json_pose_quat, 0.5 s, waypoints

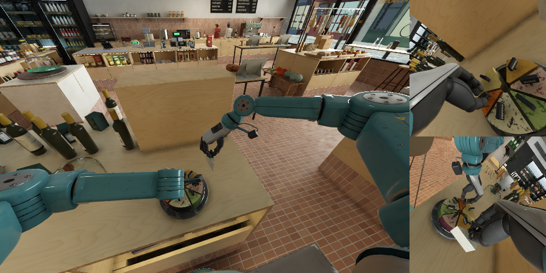R 458 -148 194, 1 3 -100, 10 99 3, 3, tips 15 36 124, 22 53 125, 4 54 125. L 413 34 99, 1 2 -100, -94 -34 -1, 16, tips 15 -31 124, 21 -62 126, 5 -62 126. Base. Camera 113 -24 600, 73 -21 -65, -27 -96 0
{"right": {"position": [0.458, -0.148, 0.194], "rotation": [0.004, 0.051, 0.999, 0.015], "gripper": 0.003, "thumb": [0.015, 0.036, 0.124], "index": [0.022, 0.053, 0.125], "middle": [0.004, 0.054, 0.125]}, "left": {"position": [0.413, 0.034, 0.099], "rotation": [0.010, -0.817, 0.576, 0.003], "gripper": 0.016, "thumb": [0.015, -0.031, 0.124], "index": [0.021, -0.062, 0.126], "middle": [0.005, -0.062, 0.126]}, "base": [0.000, 0.000, 0.000]}

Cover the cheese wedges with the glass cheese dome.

{"right": {"position": [0.479, -0.040, 0.184], "rotation": [0.004, 0.051, 0.999, 0.014], "gripper": 0.000, "thumb": [0.017, 0.048, 0.120], "index": [0.021, 0.044, 0.121], "middle": [0.005, 0.048, 0.122]}, "left": {"position": [0.457, 0.115, 0.159], "gripper": 0.041, "thumb": [0.015, -0.016, 0.124], "index": [0.021, -0.077, 0.126], "middle": [0.005, -0.077, 0.126]}, "base": [0.000, 0.001, 0.001]}
